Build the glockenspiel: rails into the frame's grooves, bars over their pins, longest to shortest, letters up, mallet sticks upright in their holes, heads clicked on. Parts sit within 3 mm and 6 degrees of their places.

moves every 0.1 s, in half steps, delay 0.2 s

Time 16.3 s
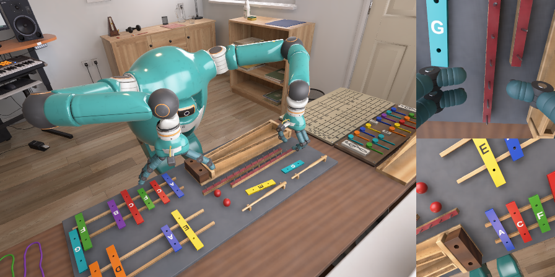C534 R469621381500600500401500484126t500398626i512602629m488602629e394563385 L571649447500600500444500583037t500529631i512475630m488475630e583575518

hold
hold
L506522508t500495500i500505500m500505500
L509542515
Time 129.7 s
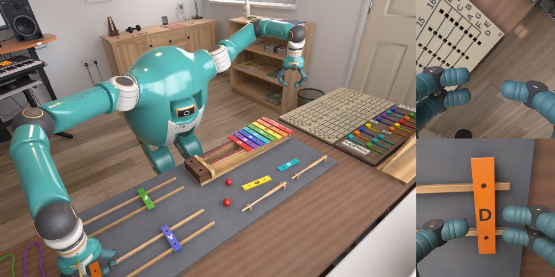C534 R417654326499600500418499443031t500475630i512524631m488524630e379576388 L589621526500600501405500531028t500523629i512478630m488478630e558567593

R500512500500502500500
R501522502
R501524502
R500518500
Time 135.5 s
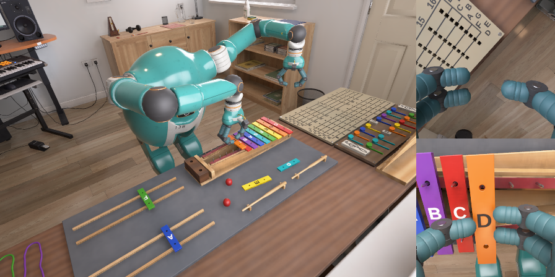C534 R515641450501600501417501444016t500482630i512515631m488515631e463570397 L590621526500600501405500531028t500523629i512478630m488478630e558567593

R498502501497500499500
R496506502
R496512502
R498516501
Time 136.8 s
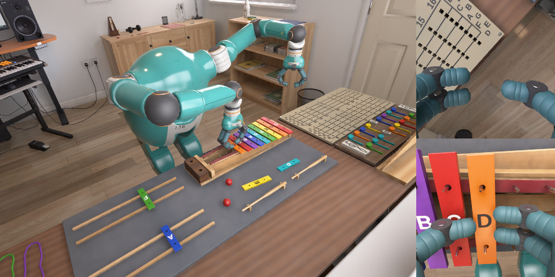C534 R515647450502600500417501444016t500482630i512515631m488515631e464574397 L589621526500600501405500531028t500523629i512478630m488478630e558567593

Rt500498500i500502500m500502500
R502494499500498500500t500496500i500504500m500504500
R502480495500496500500t500494500i500505500m500505500
R505466487500492500500t500494500i500507500m500507500
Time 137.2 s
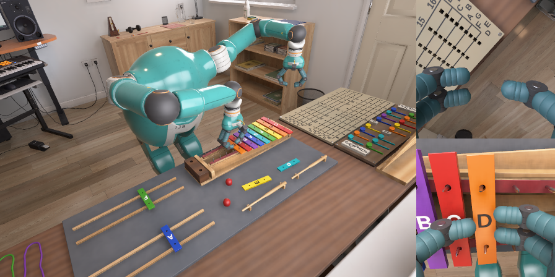C534 R515647450502600500417501444017t500482629i512516631m488516631e464573397 L589621526500600500405500531028t500523629i512478630m488478630e558567593

R513470467500476500500
R524484447500458500500
R528500434501444502500
R529512431501434502500
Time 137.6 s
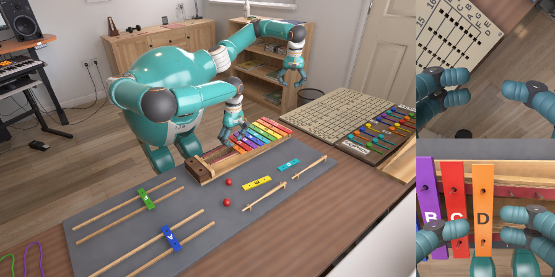C534 R516642447502600500423502436029t500476629i512522631m488522631e462571396 L589621526500600501405500531028t500523629i512478630m488478630e558567593

R529520431500428500500
R529524431499424498500i500500499e491520491
R528524434499426498500e498516496
R526524439500432500500
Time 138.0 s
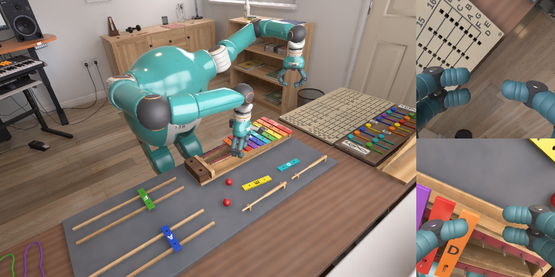C534 R522643434501600501454501411032t500475629i512524631m488524631e459575393 L590621525500600501405500531028t500523629i512478630m488478630e558567593

R523524445500440500500
R522526448500446500500
R520526453499454498500
R517528461499460498500
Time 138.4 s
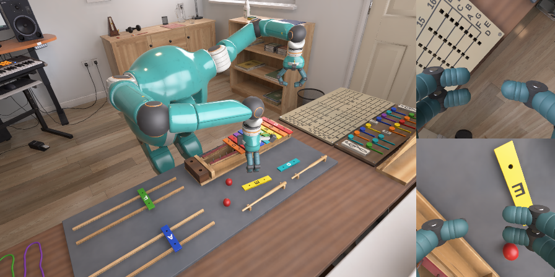C534 R528649418500600501509501400032t500475629i512524630m488524631e458579392 L590621526500600500405500531028t500523629i512478630m488478630e558567593

R511530473498472501500
R508528485498482501500
R504518494
hold
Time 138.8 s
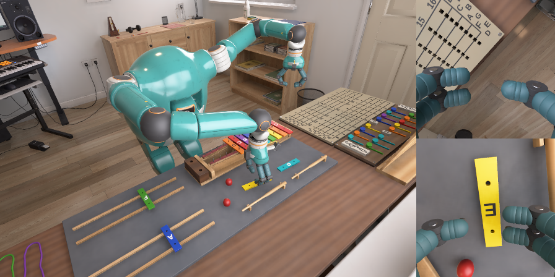C534 R531655410500600501537501407032t500475629i512524630m488524631e460584393 L589621525500600501405500531028t500523629i512478630m488478630e558567593

R500500500
hold
R500502500t500504500i500496500m500495499
R503514501502500499500t500505500i500495500
R504524503m500495499
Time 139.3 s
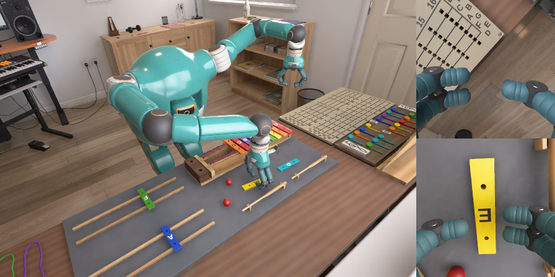C534 R532658409500600500541500409032t500475629i512524630m488524631e460585393 L589621526500600501405500531028t500523629i512478630m488478630e558567593

R503520501t500503500i500495500m500495500
R500510500t500502500i500495500m500495500
Rt500503500
Rt500503500i500497500m500497500
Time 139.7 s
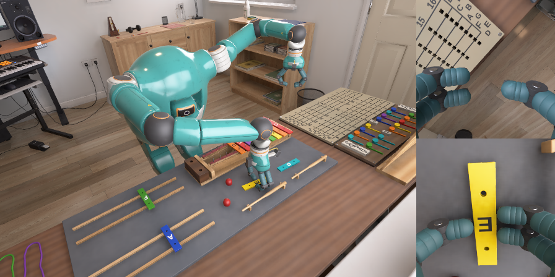C534 R532662409500600501541501409021t500480629i512518630m488518630e460588393 L590621526500600501405500531028t500523629i512478630m488478630e558567593

Rt500502498i500498499m500498499
hold
Rt500503498i500497499m500496499
Rm500497499
R500500500
R500498500
R500496500
R500494500i500497499m500497499
R499482503500498500500t500503499i500497499m500497499
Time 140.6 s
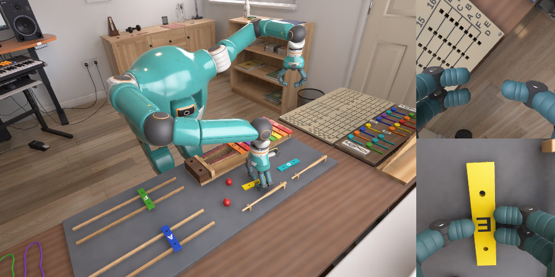C534 R532661409500600501541501409017t500481629i512515630m488515630e460588393 L589621526500600501405500531028t500523629i512478630m488478630e558567593

R498468505500494500500t500504499i500496499m500496499
R492458515499480498500t500505498i500496498
R483454526499464498500t500506498i500495498m500495498
R476454533500450500500t500507497
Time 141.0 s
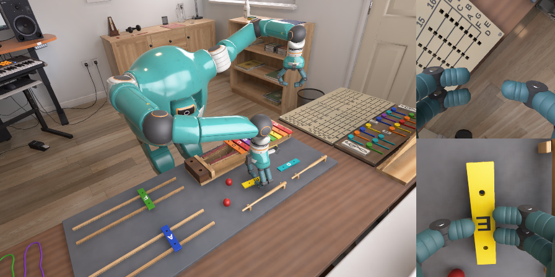C534 R532659409500600501542501409016t500481629i512515630m488514630e460586393 L590621525500600501405500531028t500523629i512478630m488478630e558567593

R473460541501442502500i500494497m500494497
R471464547500434500500t500508496e486474493
R467466551500426500500e489472496
R464468555500420500500t500507496
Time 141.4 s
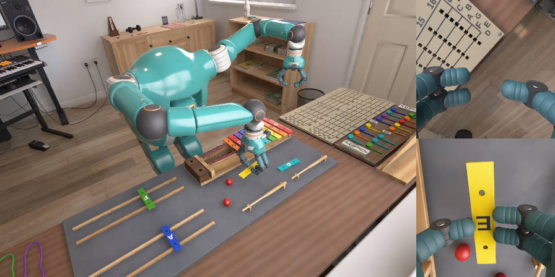C534 R528648416501600501571500429016t500482630i512514631m488514631e457580391 L589621526500600501405500531028t500523629i512478630m488478630e558567593

R465468556500416500500t500506497i500495498m500495498
R465472556501420502500
R466472554501424502500
R467478551500432500500t500505497i500496498m500496498
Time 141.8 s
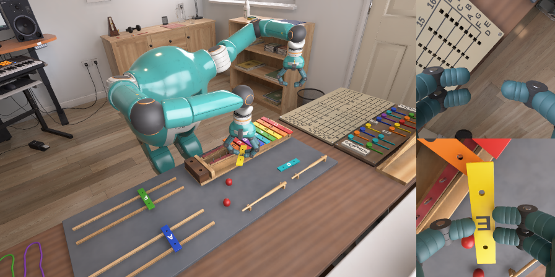C534 R520641428501600500598499481016t500482630i512514631m488514631e455575391 L589621526500600501405500530028t500523629i512478630m488478630e558567593

R469486548500440500500
R472498544501448502500e506496504
R477512540501456502500e509500505
R485524525500468500500
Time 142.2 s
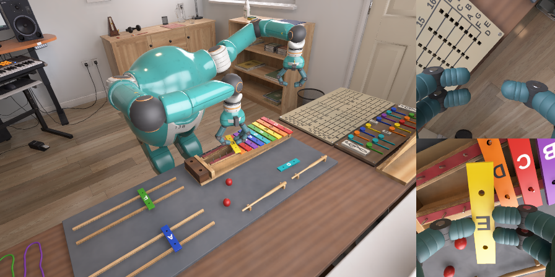C534 R513636439501600500595498532016t500481630i512514631m488514631e455574391 L589621526500600501405500531028t500523629i512478630m488478630e558567593

R494530512500480500500
R497522504501490502500
hold
Ri500497499m500497499
